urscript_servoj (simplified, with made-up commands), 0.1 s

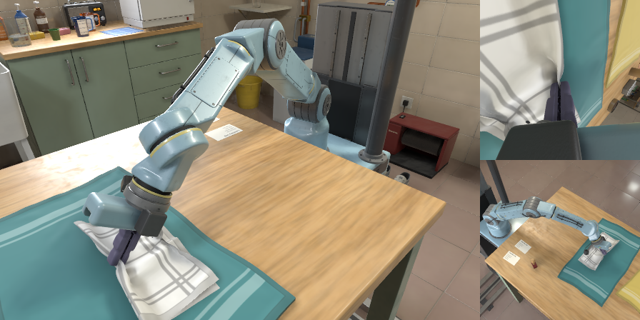R joints -15 49 8 61 -42 44 -61, 791 208 30, 61 -1 -79, 79 -4 61, 2. Torso joints 385. Base. Camera 897 604 415, -57 -64 -52, -74 67 -2
servoj([-0.2618, 0.8561, 0.1477, 1.0620, -0.7355, 0.7665, -1.0684])
rq_move(250)
set_torso([0.385])
set_base([0.000, 0.000, 0.0000])

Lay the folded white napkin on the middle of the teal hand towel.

servoj([-0.2500, 0.9254, 0.1622, 0.9423, -0.7326, 0.8081, -1.1275])
rq_move(255)
